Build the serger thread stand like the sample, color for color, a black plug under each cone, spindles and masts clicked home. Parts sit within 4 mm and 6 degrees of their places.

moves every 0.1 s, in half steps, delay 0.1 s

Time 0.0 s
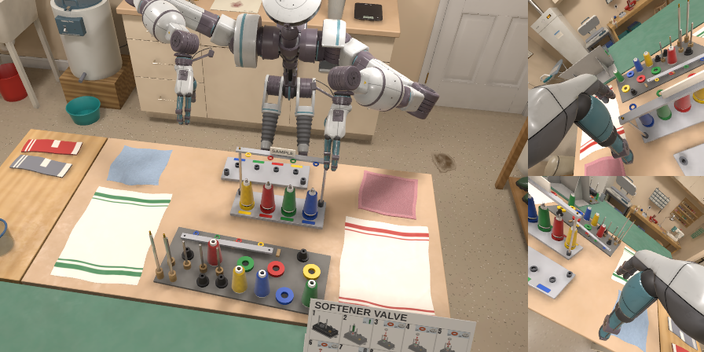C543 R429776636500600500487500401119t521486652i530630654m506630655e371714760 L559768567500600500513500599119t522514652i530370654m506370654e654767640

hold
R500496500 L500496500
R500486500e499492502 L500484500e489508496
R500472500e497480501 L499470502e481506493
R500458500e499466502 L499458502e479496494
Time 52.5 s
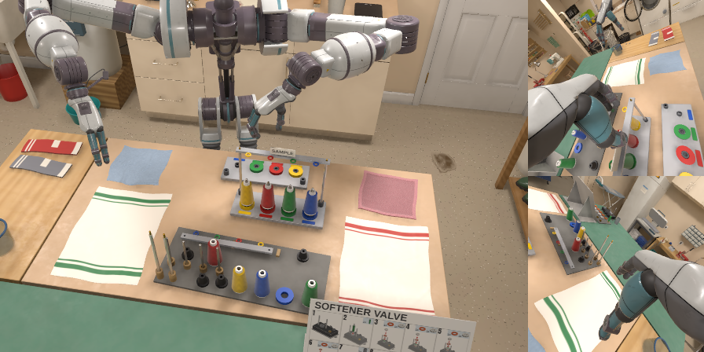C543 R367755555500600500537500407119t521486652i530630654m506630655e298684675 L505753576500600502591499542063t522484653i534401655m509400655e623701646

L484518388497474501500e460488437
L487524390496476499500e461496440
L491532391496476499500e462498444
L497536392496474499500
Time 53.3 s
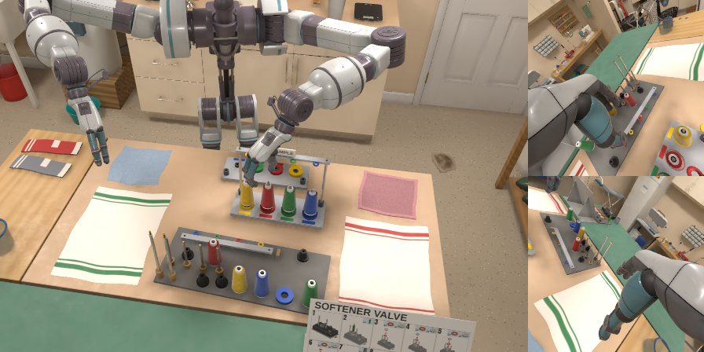C543 R368755555500600500537500407119t521486652i530630654m506630655e298683675 L500764530500600502570499572063t522484653i534401655m509400655e606700621

L519558402496474500500e464520460
L524566406496476499500e464526460
L527568410496476499500e463528462
L531570411496474499500e463530464
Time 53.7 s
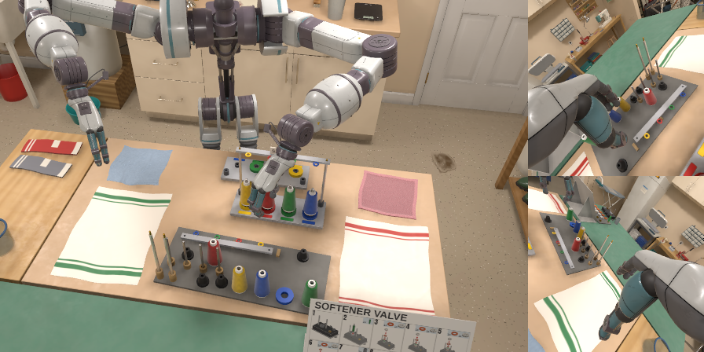C543 R368755555500600500537500407119t521486652i530630654m506630655e298683675 L505776508499600502554499584063t522484653i534401655m509400655e596706610

L531570411496474499500e461532463
L532574414498474499500e456538459
L532574414499476497500e453540460
L532574414497478497500e448542462
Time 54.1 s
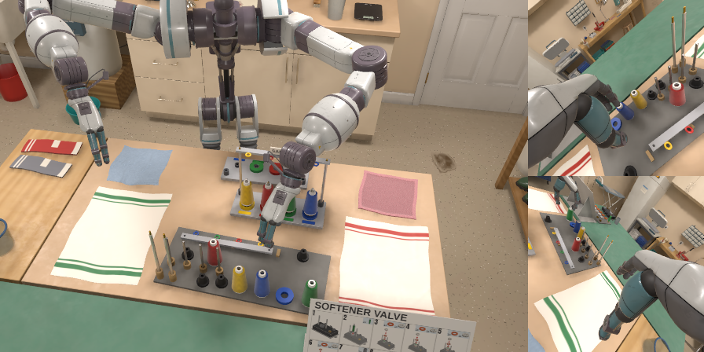C543 R368755555500600500537500407119t521486652i530630654m506630655e298684675 L510788492499600501539499592063t522484653i534401655m509400655e589711604

L530578417496482499500e444548463
L530580424496486499500e443552465
L527582431496490499500
L520578448499494497500
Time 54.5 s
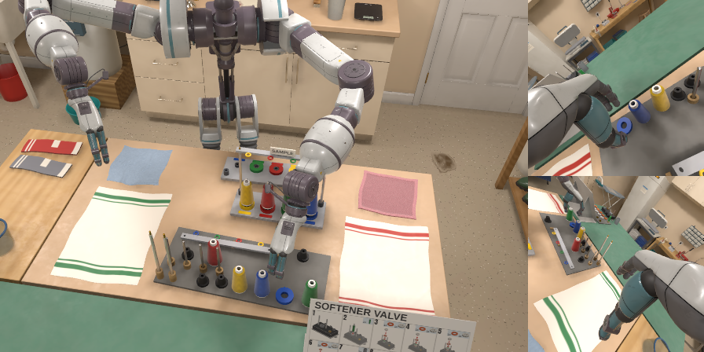C543 R367754555500600500537500407119t521486652i530630654m506630655e298684675 L516805472499600501526499597063t522484653i534401655m509400655e575723594

L513558466
L508536486
hold
hold
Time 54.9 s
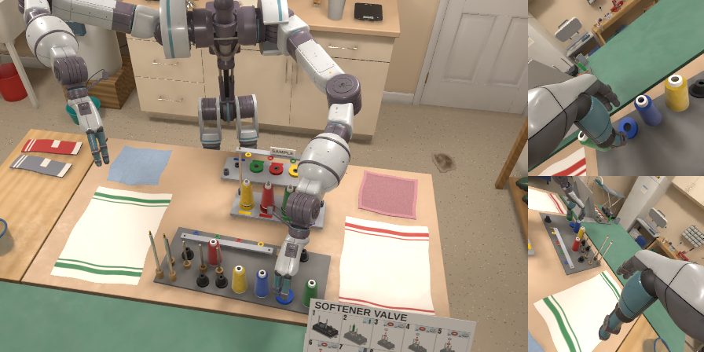C543 R368755555500600500537500407119t521486652i530630654m506630655e298683675 L518815466500600501524499597062t522484653i534401655m509400655e570730592

hold
hold
hold
hold
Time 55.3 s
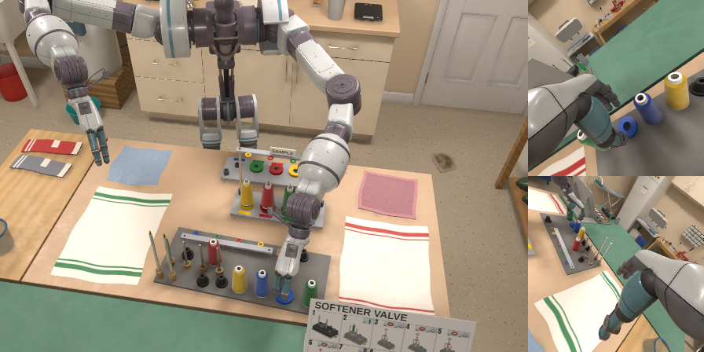C543 R368754555500600500537500407119t521486652i530630654m506630655e298684675 L518815466500600500524500597062t522484653i534401655m509400655e570730592

L501502498
hold
hold
hold
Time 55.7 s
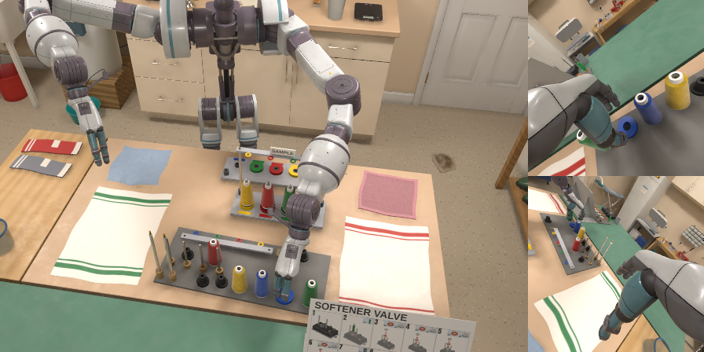C543 R368755555500600500537500407119t521486652i530630654m506630655e298684675 L518816466500600500524500597062t522484653i534401655m509400655e570730592

L496514499500498500500t500502500i500498500m500498500
L494532498t500503500i500497500
L496556500e486526497
L501566498e484532498
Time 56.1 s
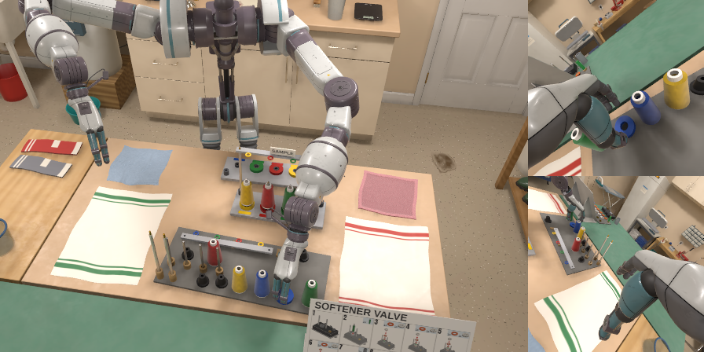C543 R367755555500600500537500407119t521486652i530630654m506630655e298684675 L517821466500600500523500597067t521486653i534399655m509398655e568733591

L502558501498500499500e486530499
L500538500e491522501
L500516500e496508500
hold
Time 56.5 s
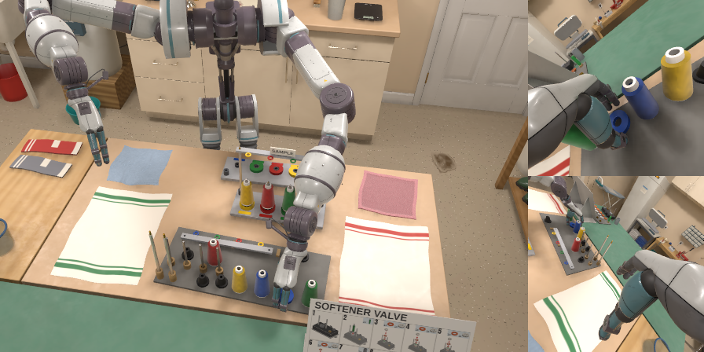C543 R368754555500600500537500407119t521486652i530630654m506630655e298683675 L518830466500600500523500597067t521486653i534398655m509398655e566737591

hold
hold
hold
hold
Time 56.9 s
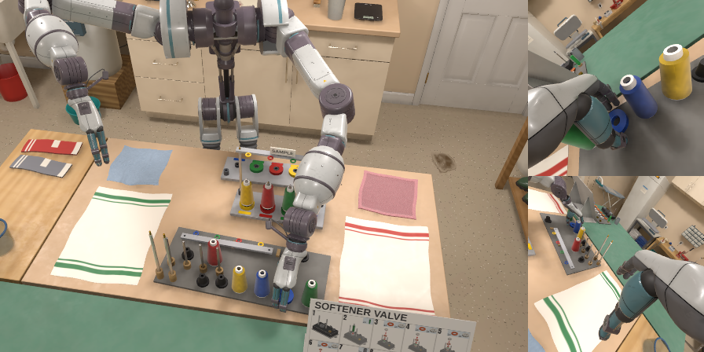C543 R368755555500600500537500407119t521486652i530630654m506630655e298683675 L518831466500600500523500597067t521486653i534398655m509398655e565738591

hold
L500496500
hold
hold
hold
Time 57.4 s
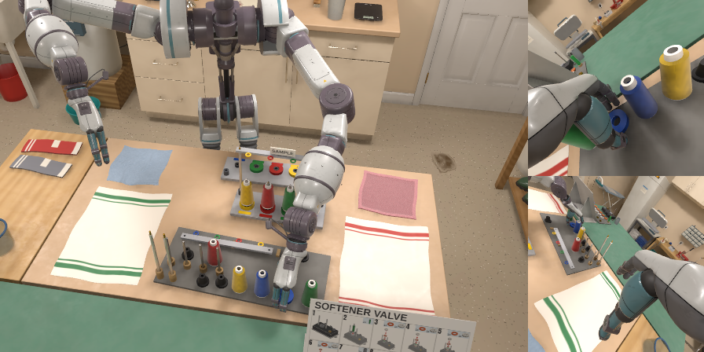C543 R368755555500600500537500407119t521486652i530630654m506630655e298683675 L518830466500600500523500597067t521486653i534398655m509398655e565738591

Lt500498500i500502500m500502500
Lt500495500i500505500m500506500
Lt500495500
Lt500495500i500505500m500506500
Lt500496500i500505500m500506500
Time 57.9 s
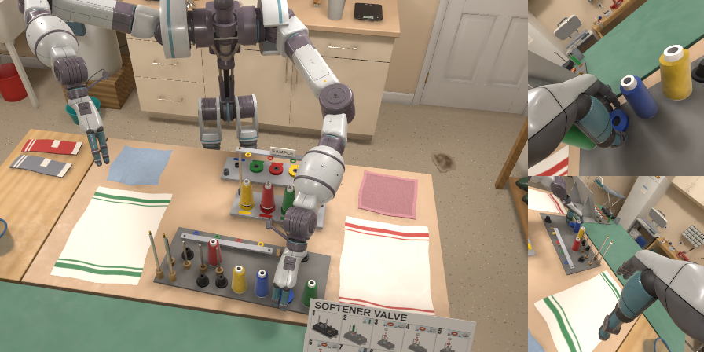C543 R368755555500600500537500407119t521486652i530630654m506630655e298683675 L518830466500600500523500597058t522482654i534403655m509404655e565738591

Lt500496500i500505500m500506500
Lt500501500i500506500m500501500
Li500506500
Li500506500
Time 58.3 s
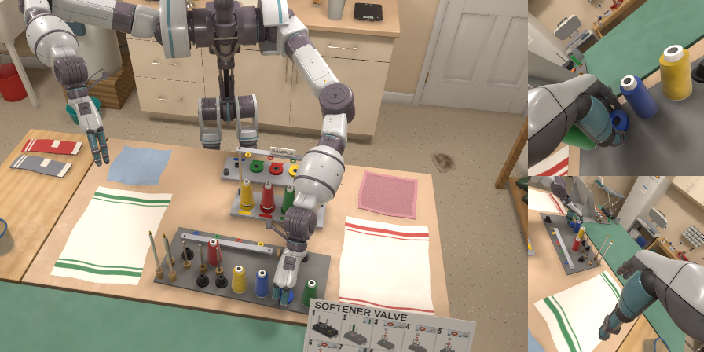C543 R368755555500600500537500407119t521486652i530630654m506630655e298683675 L518830466500600500523500597053t522482654i534410655m509407655e565738591

Lt500498500i500501500m500502500
Lt500493499i499501499m500504499
Lt501489499i499503499m500505499
L500498500t501487498i499505499m500505498
L500484500t501489499
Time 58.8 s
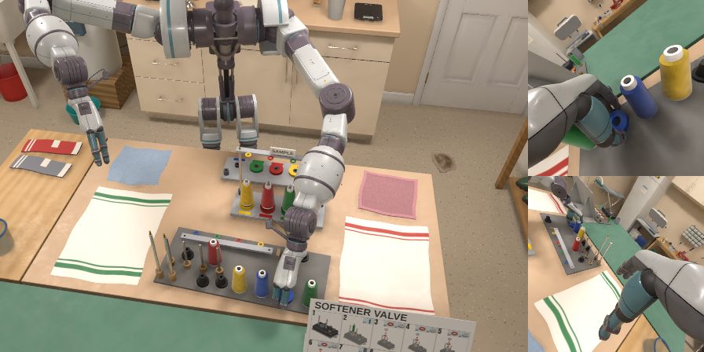C543 R368755555500600500537500407119t521486652i530630654m506630655e298684675 L518830466500600500523500597050t522480653i534411655m509408655e565738591

L502466501t500488499i500506499m500507498
L502436501t500491499i500505499m500506499
L499412502499504502500t500494499i500505500m500505500e524450505
L498390506500508500500t500495499i500505500m500504500e528440507
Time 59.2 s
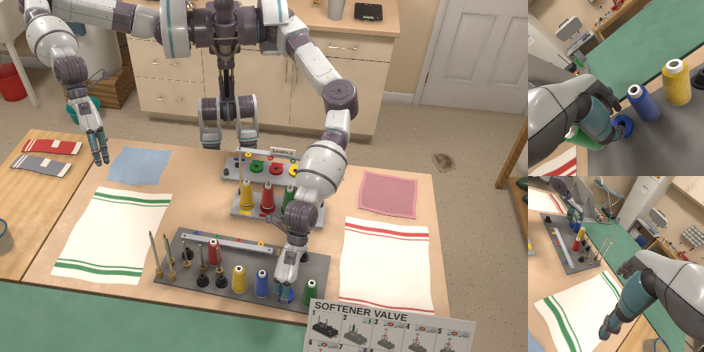C543 R368755555500600500537500407119t521486652i530630654m506630655e298683675 L518821466500600499524501597032t522469652i533417654m509415653e568734592

L499408508502508501500t499502501i500499501m500499501e523452507
L498454506t499501502i500501501m500501502
Lt499500501i500503500m500503501
Lt500496500i500505500
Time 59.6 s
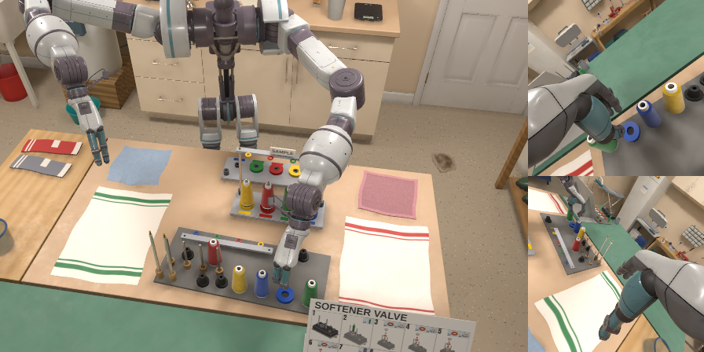C543 R367755556500600500537500407119t521486652i530630654m506630655e298684675 L517806467500600500528500596030t521468653i533419655m509417655e572725593

R501500498 L501500498t500495500i500505500m500506500
Lt500496500i500504500m500505500
Lt500496500i500505500m500505500
Lt500496500i500505500m500505500
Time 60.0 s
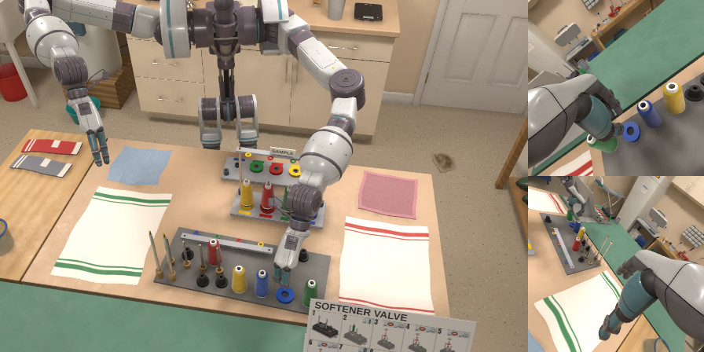C543 R368755555500600500537500407119t521486652i530630654m506630655e298683675 L518806467500600500528500596017t522463653i533426654m509424655e572725593

Lt500496500i500505500m500505500
Lt500496500i500505500m500505500
Lt500496500i500505500m500505500
Lt500496500i500505500m500505500
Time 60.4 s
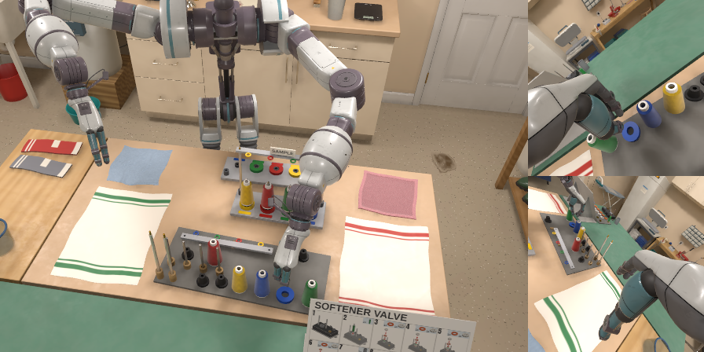C543 R368755555500600500537500407119t521486652i530630654m506630655e298684675 L517806467500600500528500596006t522458653i534432655m509430655e572725593

Lt500496500m500505500
Lt499500500i500494500m500496500
Lt499504500i500489500m500491500
Lt500508500i500487500m500487500
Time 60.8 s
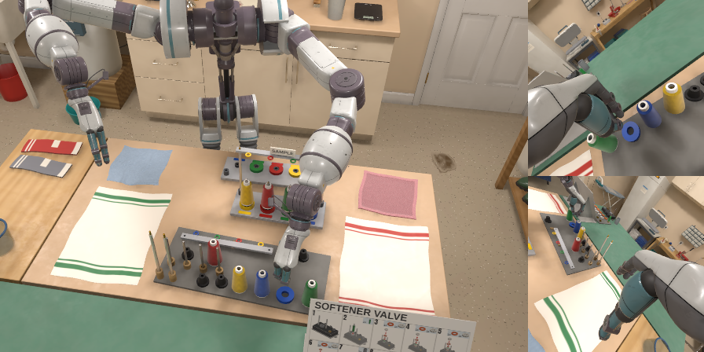C543 R368755555500600500537500407119t521486652i530630654m506630655e298684675 L517806467500600500528500596006t521456653i533430655m509429655e572725593

Lt500510500i500488500m500488500
Lt500511500i500489500m500489500
Lt500512500i500488500m500489500
Lt500512500i500489500m500489500
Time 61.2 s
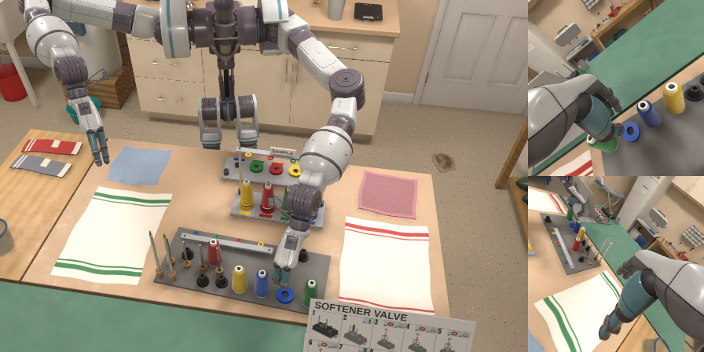C543 R368755555500600500537500407119t521486652i530630654m506630655e298684675 L517806467500600500528500596034t521469653i533415655m509414655e572725593

Lt500512500i500489500m500489500
Lt500512500i500489500m500489500
Lt500510500i500490500m500491500
Lm500494500
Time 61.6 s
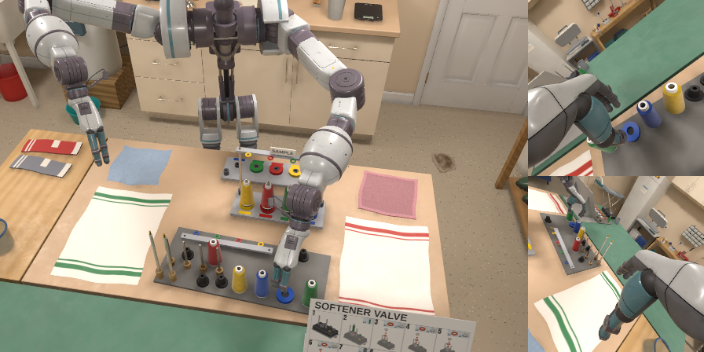C543 R368755555500600500537500407119t521486652i530630654m506630655e298684675 L517806467500600500528500596062t521483653i533401655m509401655e572725593

hold
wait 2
L500504500
L503514499500498500500
L503532497500494500500
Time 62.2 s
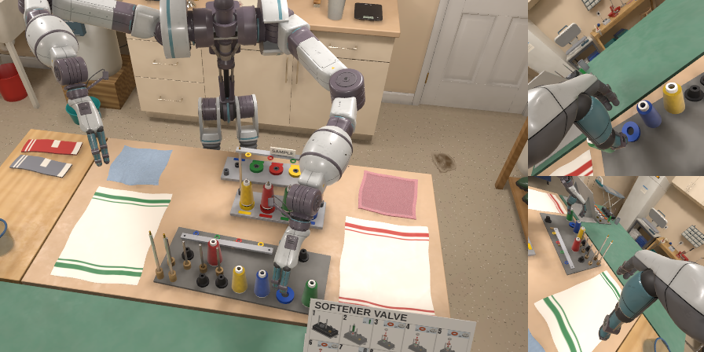C543 R368755555500600500537500407119t521486652i530630654m506630655e298684675 L518807467500600500528500596067t521486653i534398655m509398655e572725593

L503560497500494500500
L503584497501496498500e479540494
L503590499e477544493
L500578500e478542496
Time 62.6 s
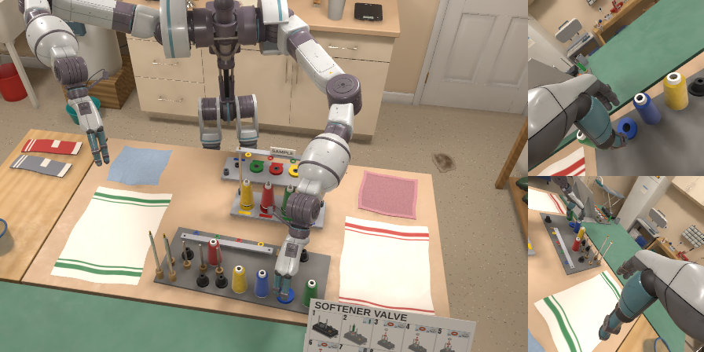C543 R368755555500600500537500407119t521486652i530630654m506630655e298683675 L518820467500600501524499597068t521486653i534398655m509398655e568733592

L500556500e486534499
L499536502e489522500
L499518502e496510500
hold
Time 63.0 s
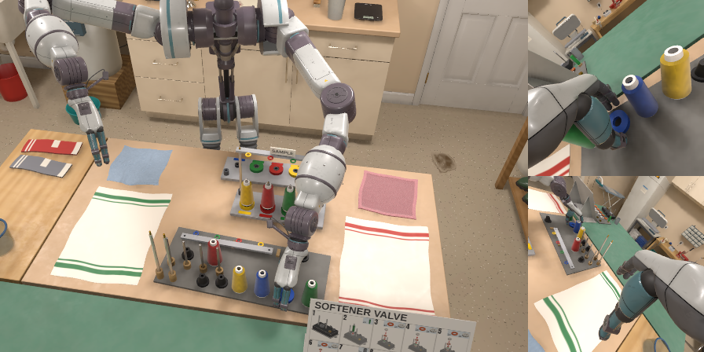C543 R368755555500600500537500407119t521486652i530630654m506630655e298683675 L518831467500600501524499597068t521486653i534398655m509398655e566738592

L500502500
hold
Lt500496500i500502500m500502500
Lt500493500i500505500m500505500
Lm500505500
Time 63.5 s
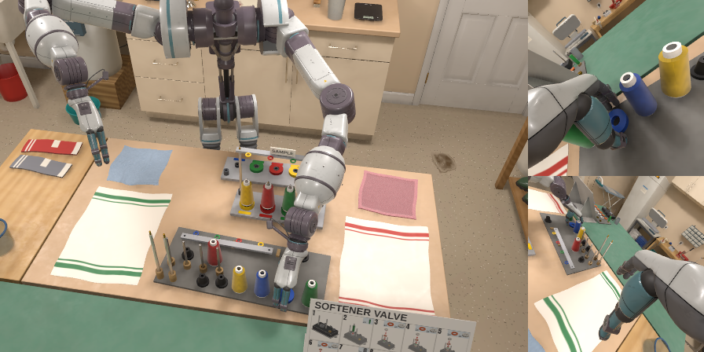C543 R368755555500600500537500407119t521486652i530630654m506630655e298684675 L518831467500600500524500597065t521484653i533399655m509399655e566738591

Lt500495500i500505500m500505500
Lt500497500i500505500m500505500
Lt500497500i500505500m500505500
Lt500502500i500505500m500500499
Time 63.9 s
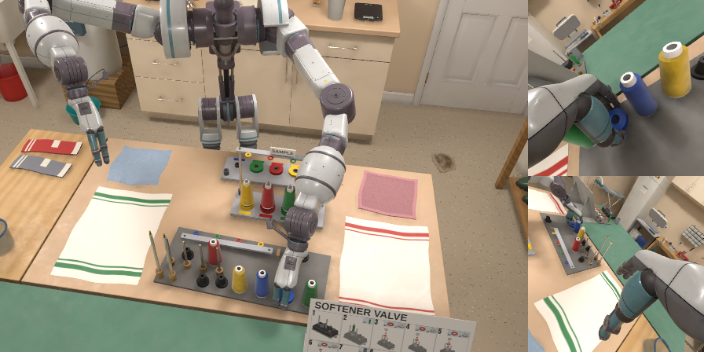C543 R368755555500600500537500407119t521486652i530630654m506630655e298684675 L518831467500600500524500597054t521479653i534405655m509404655e566738592

Li500505500m500499500
Lt500501500i500505500
Lt500498500i500501500
Lt501493499i500501499m500503499
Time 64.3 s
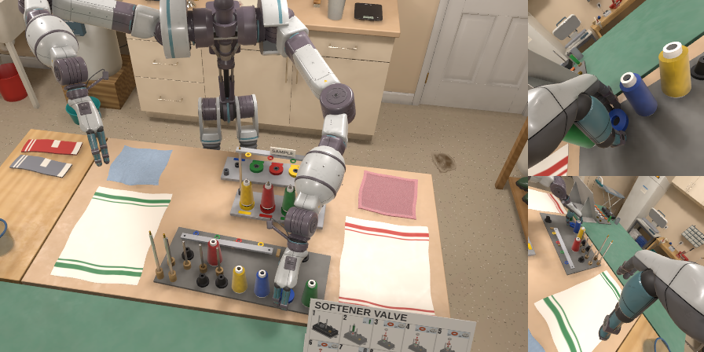C543 R368755555500600500537500407119t521486652i530630654m506630655e298684675 L518831467500600500524500597054t521481653i534409655m509404655e566738592

Lt501489499i500502499m500505499
L500498500t501489499i499504499m500505499
L500484500
L500464500t500490499i499506500m500506499
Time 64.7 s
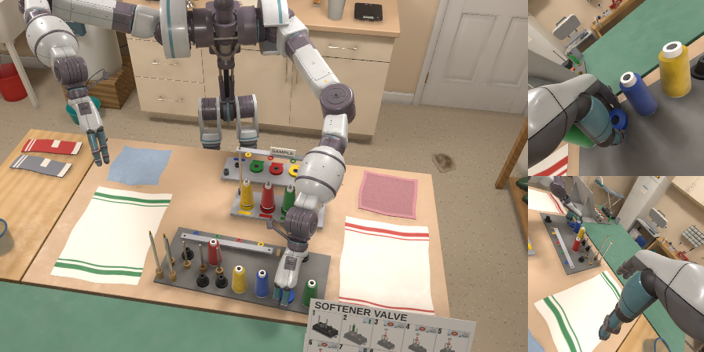C543 R368755555500600500537500407119t521486652i530630654m506630655e298684675 L518831467500600500524500597050t522478653i534409654m509405654e566738592

L498434499
L499410502500502500500i500506499e524448505
L498394506500506500500e528440507
L499386508502512501500e529442509
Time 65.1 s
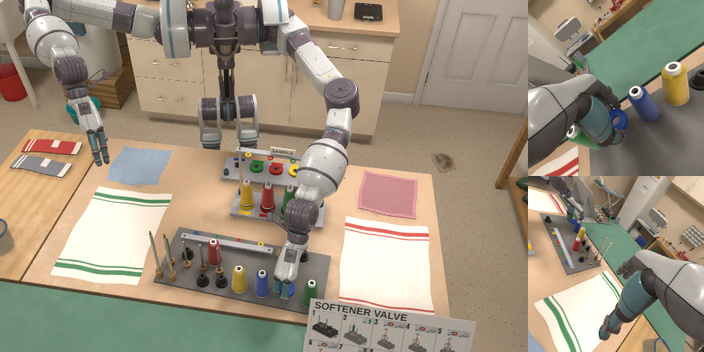C543 R368755555500600500537500407119t521486652i530630654m506630655e298683675 L518816467500600500525500597050t521478653i534410655m509405654e571728593

L497386514502516501500e529448514
L498386516502518501500e530450516
L494384521499522502500e530452516
L490390531501526503500e529458518
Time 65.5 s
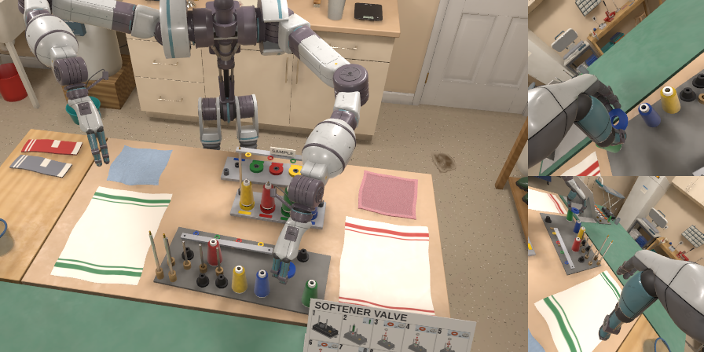C543 R368755555500600500537500407119t521486652i530630654m506630655e298684675 L518795469501600500534500594050t521478653i534410654m509405654e576719595

L488392541502526501500e532458521
R500500500 L487396551502526501500e535460525
L483412566502526501500e542466529
L477424579502526501500e546468535
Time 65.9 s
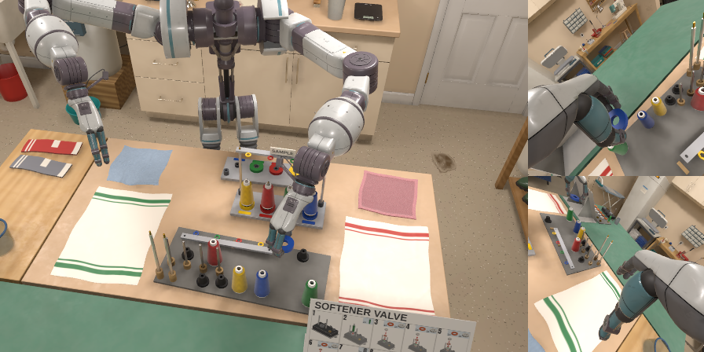C543 R368755555500600500537500407119t521486652i530630654m506630655e298684675 L515771479500600499553500585050t521478653i534410654m509405654e585709601

L473448595502526501500e550478541
L470468604502526501500e552488544
L470486611502526501500e552496544
L469498612504526501500e548502542
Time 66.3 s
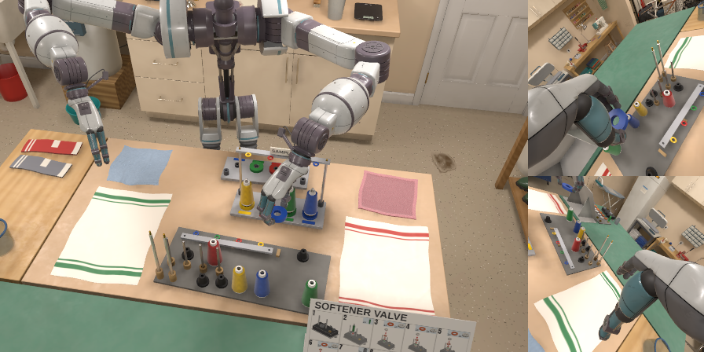C543 R368755555500600500537500407119t521486652i530630654m506630655e298684675 L510761496501600499566501575050t521478653i534410654m509405654e593705608

L469502612504526501500e544504541
L467500612504526501500e539504539
L466502613504526501500e536506535
L468502614502528501500e534506535
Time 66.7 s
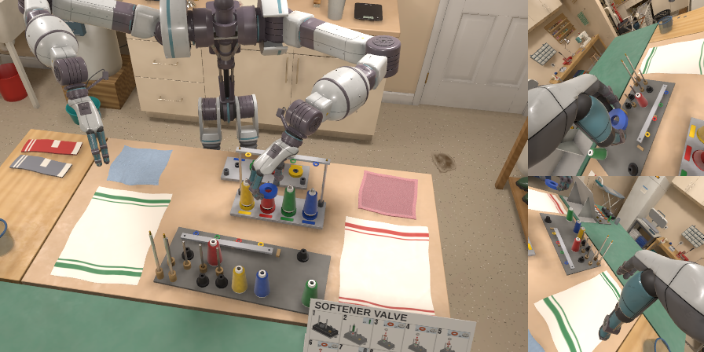C543 R368755555500600500537500407119t521486652i530630654m506630655e298684675 L504760519500600499578500562050t521478653i534410654m509405654e603705617

L469502612502528501500e530506533
L469500612504526501500e527504530
L467500612504526501500e523504528
L468506614504526501500e520506525
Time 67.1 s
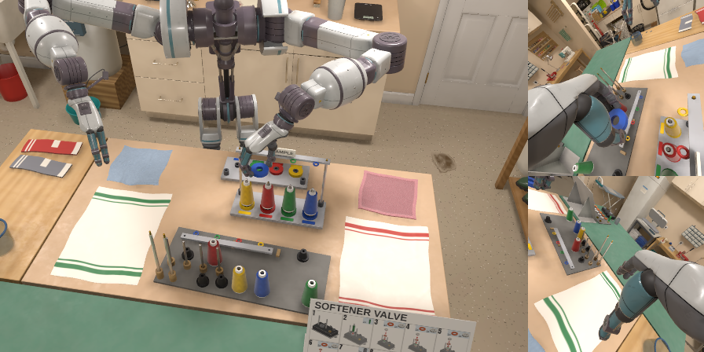C543 R368754555500600500537500407119t521486652i530630654m506630655e298683675 L497760542500600499589500546050t521478653i534410654m509405654e609706624

L467500612502526501500e518502524
L468504614502526501500e517504522
L466502613504526501500e513504516
L469500612504526501500e508506512
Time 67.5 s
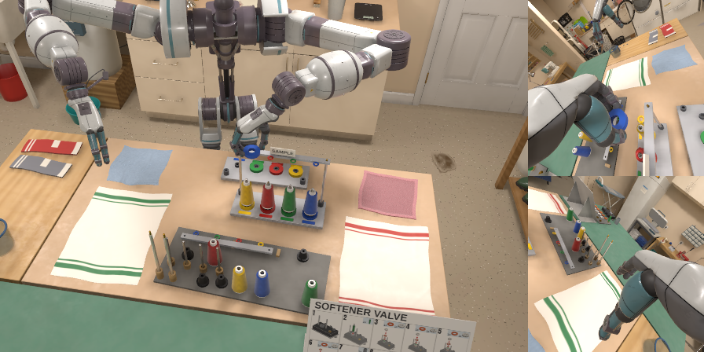C543 R368755555500600500537500407119t521486652i530630654m506630655e298684675 L490760569500600499596500527050t521478653i534410654m509405654e614706630

L469502612503526499500e507504509
L467506612502526501500e502502505
L466518609502526501500e500506500
L470538604504526501500e498518495
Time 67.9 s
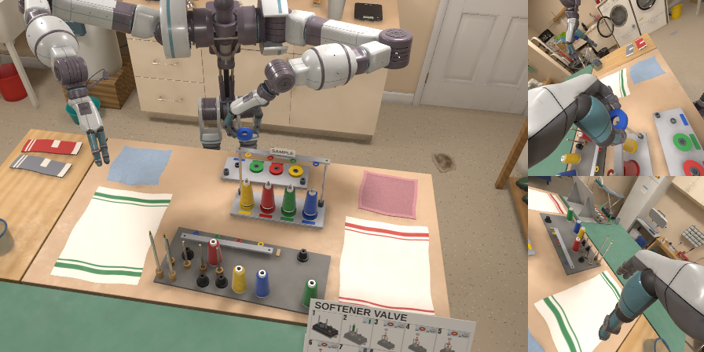C543 R368755555500600500537500407119t521486652i530630654m506630655e298684675 L484761592500600499600500509050t521478653i534410654m509405654e615707632

L474560593504528501500e494530487
L477580579502526501500e490540481
L481594564502526501500e487550478
L485602548502526501500e485556477
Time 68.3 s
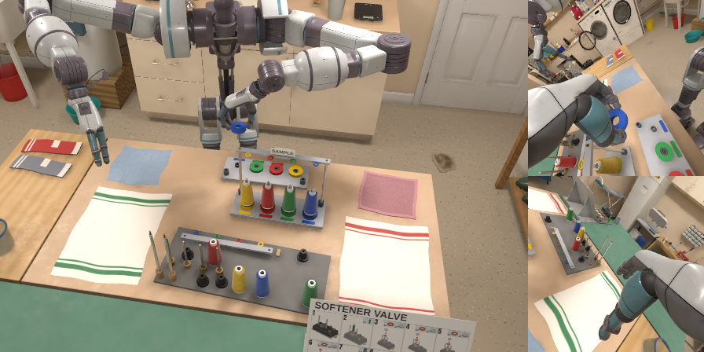C543 R368755555500600500537500407119t521486652i530630654m506630655e298683675 L478775610500600499599500490050t521478653i534410654m509405654e614714629

L490610537502524501500e483562478
L493614529500522500500e482564480
L496612522500518500500e482562485
L496614516500514500500e484562487
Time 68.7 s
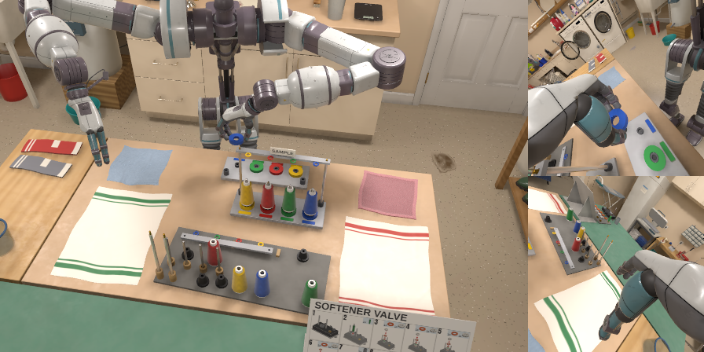C543 R368755555500600500537500407119t521486652i530630654m506630655e298683675 L476797617500600500596500473050t521478653i534410654m509405654e610727624

L498612510500510500500e483560489
L500602506500508500500
L500578504
L499550502
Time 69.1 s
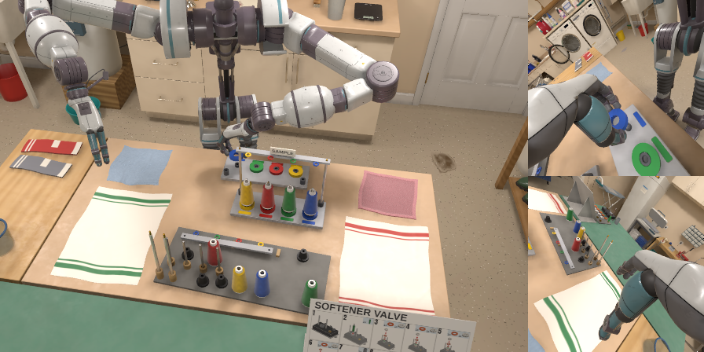C543 R368755555500600500537500407119t521486652i530630654m506630655e298683675 L476817619500600501594500467050t521478653i534410654m509405654e608736623

L500522500
L500508500
hold
hold
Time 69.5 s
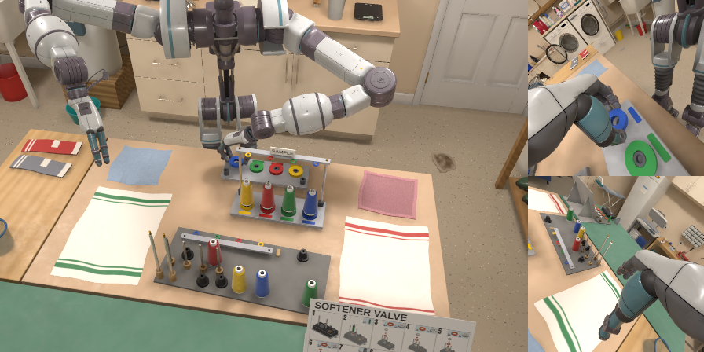C543 R368755555500600500537500407119t521486652i530630654m506630655e298683675 L476824619500600500594500466050t521478653i534410654m509405654e607740623

L503502503501500498500
L507502505501500496500
L505504504
L502504501
L500510500
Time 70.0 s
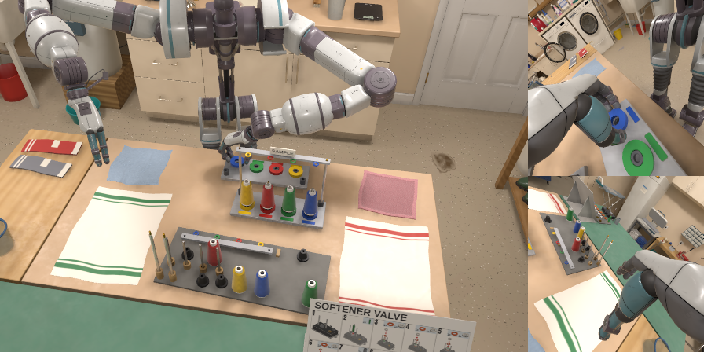C543 R368755555500600500537500407119t521486652i530630654m506630655e298683675 L477825620501600501594499466050t521478653i534410654m509405654e607741623

L500514500
L500520500
L500520500
L500514500
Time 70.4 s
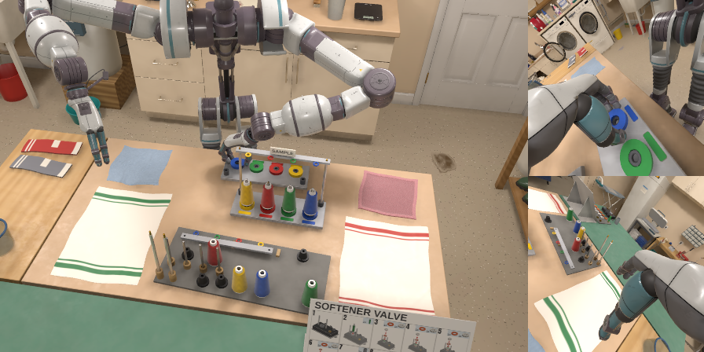C543 R368755555500600500537500407119t521486652i530630654m506630655e298683675 L477828620501600501594499466050t521478653i534410654m509405654e607743623

hold
hold
hold
L500500500500500500500
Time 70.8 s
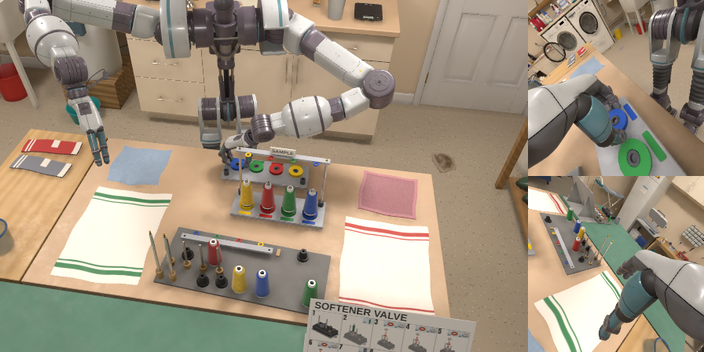C543 R368755555500600500537500407119t521486652i530630654m506630655e298683675 L477829620501600501594499466050t521478653i534410654m509406654e607743623

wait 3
Lt500491499i499504500
Lt500496500i500502500m500502500
L500500500501500498500t500501500i500500499m500499500
Li500499500
Lm500499500
Lt500501500i500499500m500499500
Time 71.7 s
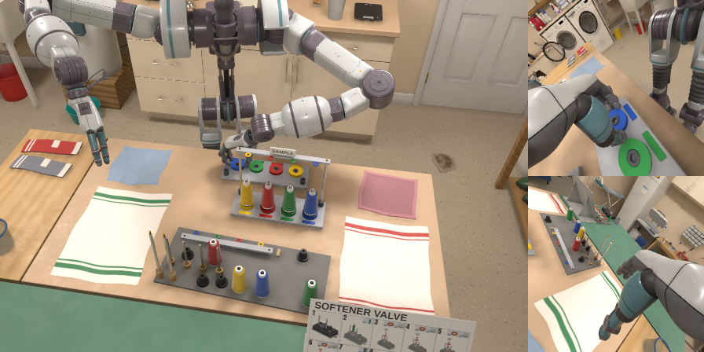C543 R368755555500600500537500407119t521486652i530630654m506630655e298683675 L477829620502600501594499467053t521480653i534409654m509405654e606743623

Lt500502500i500498500m500497500
Lt500505500i500494500m500494500
Lt500504500i500493500m500493500
Lt500503500m500494500
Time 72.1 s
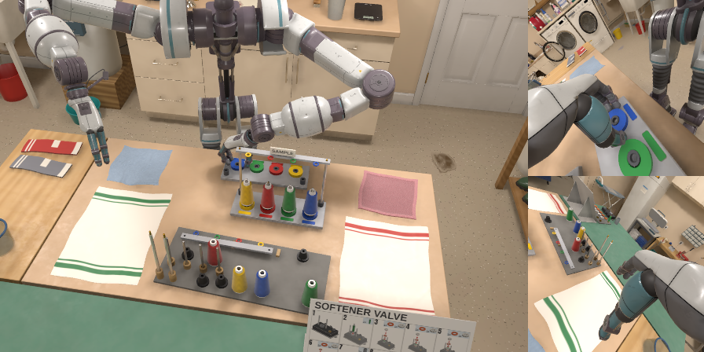C543 R368755555500600500537500407119t521486652i530630654m506630655e298683675 L477829620502600501594499467057t521482653i534406654m509402654e606743623

hold
L500492500m500498501
L500482500
L500472500m500502500
